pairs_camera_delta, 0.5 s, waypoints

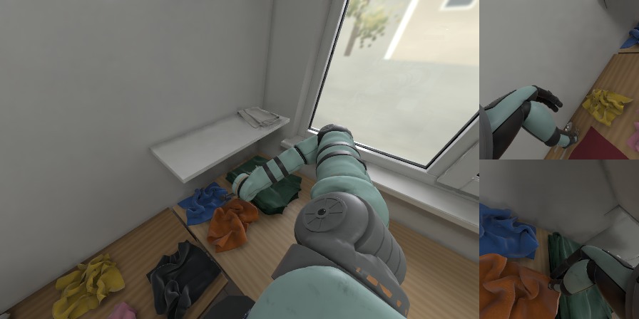R 1 163 702, -1 77 64, -5 -64 77, 0, tips 11 29 105, 16 42 105, 2 40 104. L -500 268 234, -1 79 61, 56 51 -65, 50, tips 13 -8 104, 18 -71 105, 4 -71 106. Base. Head -46 37. Camera 1537, 1 -79 -61

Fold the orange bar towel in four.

R: position x=+31 y=-39 z=-48 rotation rx=+0.1 ry=-7.2 rz=-5.6 grip=+1 thumb thumb_x=+4 thumb_y=+21 thumb_z=-8 index index_x=+1 index_y=-14 index_z=-6 middle middle_x=+1 middle_y=-4 middle_z=-2 | L: position x=+0 y=+0 z=+0 grip=-1 thumb thumb_x=+0 thumb_y=+0 thumb_z=+0 index index_x=+0 index_y=+0 index_z=+0 middle middle_x=+0 middle_y=+0 middle_z=+0 | base forward=+0 left=+0 turn_left=+0.0 | head pan=+0.1 tilt=+0.0
